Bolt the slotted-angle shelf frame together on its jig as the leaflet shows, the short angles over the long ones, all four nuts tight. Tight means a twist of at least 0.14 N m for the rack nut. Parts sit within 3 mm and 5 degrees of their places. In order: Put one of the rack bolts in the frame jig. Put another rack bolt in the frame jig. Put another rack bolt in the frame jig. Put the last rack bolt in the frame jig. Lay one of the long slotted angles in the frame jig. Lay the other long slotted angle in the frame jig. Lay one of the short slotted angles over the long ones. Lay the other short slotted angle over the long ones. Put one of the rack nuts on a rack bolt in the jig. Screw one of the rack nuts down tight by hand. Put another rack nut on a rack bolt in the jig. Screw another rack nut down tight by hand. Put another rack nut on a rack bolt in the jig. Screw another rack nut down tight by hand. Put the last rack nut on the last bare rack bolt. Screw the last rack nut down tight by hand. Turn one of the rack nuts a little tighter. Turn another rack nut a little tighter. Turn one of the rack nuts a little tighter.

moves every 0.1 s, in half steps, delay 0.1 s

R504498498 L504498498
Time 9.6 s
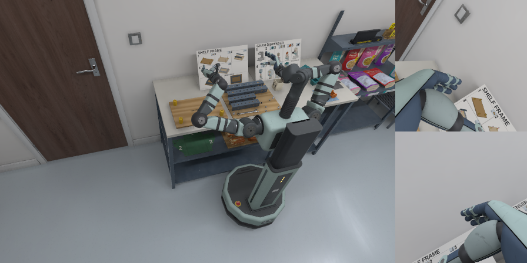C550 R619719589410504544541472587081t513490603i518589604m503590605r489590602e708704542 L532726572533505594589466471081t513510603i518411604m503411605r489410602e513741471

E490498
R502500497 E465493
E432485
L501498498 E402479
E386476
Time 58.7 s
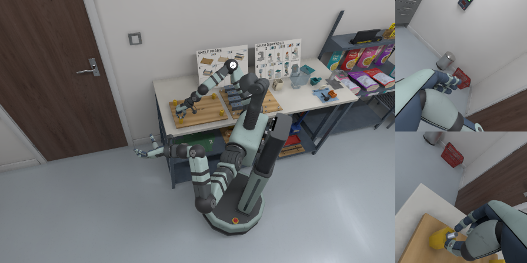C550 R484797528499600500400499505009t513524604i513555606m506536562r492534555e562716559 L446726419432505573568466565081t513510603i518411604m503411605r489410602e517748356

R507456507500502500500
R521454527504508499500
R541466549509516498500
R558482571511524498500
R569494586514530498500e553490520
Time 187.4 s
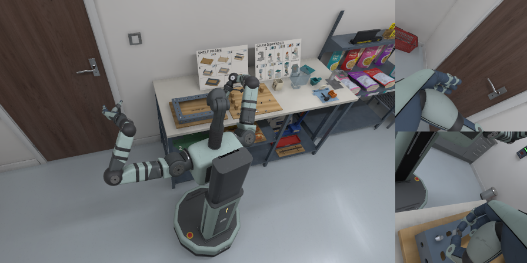C550 R555788548500600500429500430004t515527590i516549591m505537553r492536547e585712513 L397726481494505600594466507081t513510603i518411604m503411605r489410602e413748388

hold
R500516498
R499532496
R501538496
R500532498
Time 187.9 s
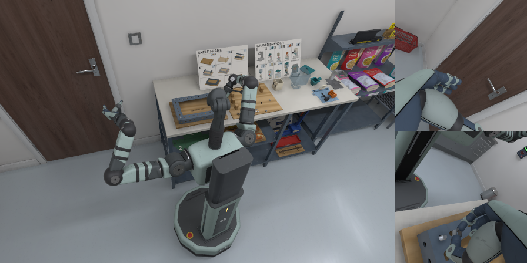C550 R555793548500600500429499430004t515527590i516549591m505537553r492536547e581714514 L397726481494505600594466507081t513510603i518411604m503411605r489410602e413748388

R502518498
hold
hold
hold
R500506498
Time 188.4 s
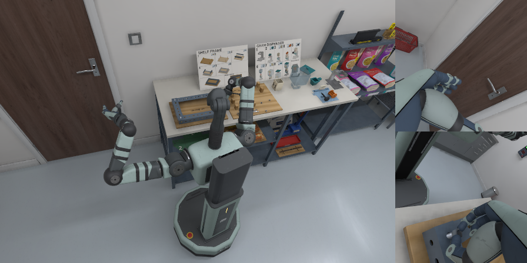C550 R555796548499600500429499430004t515527590i516549591m505537553r492536547e580715515 L397726481494505600594466507081t513510603i518411604m503411605r489410602e413748388

R498512498
R499516496
R500514498
R500508498
hold
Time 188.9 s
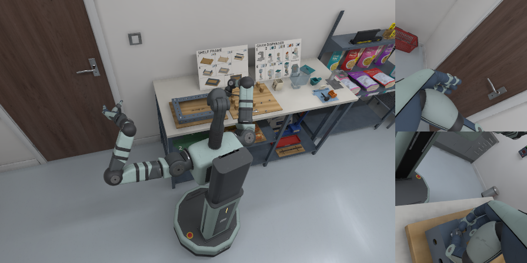C550 R555799548499600500429499430004t515527590i516548591m505537553r492536547e578716516 L397726481494505600594466507081t513510603i518411604m503411605r489410602e413748388

Rt500505499i501494497
hold
R502502498500502500500t500507498i501493496
R502502498500518498500t501509497i501493496
R505502497500536498500t501510496i501492496
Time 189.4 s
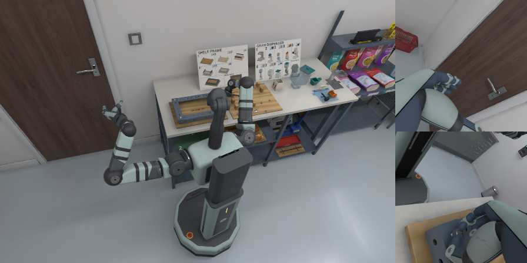C550 R555799548499600500428499431004t515526590i516548591m505537553r492536547e578716516 L397726481494505600594466507081t513510603i518411604m503411605r489410602e413748388

R505502497500558498500
R505502497500574500500
R503500496502582500500
R502500498502586500500
R500500498500584500500
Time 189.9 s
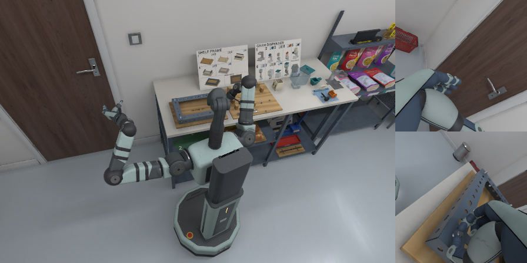C550 R555800548500600500401500485003t513527590i516547591m505537553r492536547e579708509 L398726481494505600594466507081t513510603i518411604m503411605r489410602e413748388

R501500496500584500500
R501500496500584498500
R501500496500584498500
R501500496500584500500
R501500496500584500500
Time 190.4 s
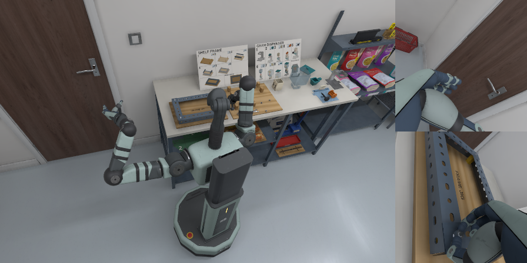C550 R556800548500600500423500564003t513527590i516547591m505537553r492536547e571698494 L397726481494505600594466507081t513510603i518411604m503411605r489410602e413748388

R501500496500586500500
R501500496502586498500
R501500494502584498500
R501502494500584500500e411514445
R501502496500584500500e448508455
